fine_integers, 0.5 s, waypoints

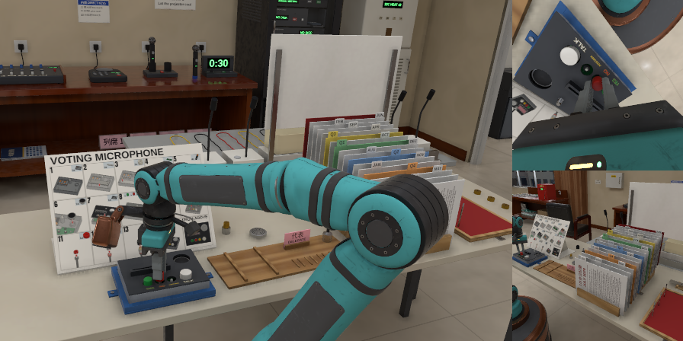R 246 183 71, 0 0 -100, -98 21 0, 18. Base. Camera -781 103 737, 92 -12 -37, -10 -99 7
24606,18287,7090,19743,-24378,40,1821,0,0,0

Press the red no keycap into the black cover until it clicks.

24581,18237,5693,19784,-24434,-6,1079,-4,11,1
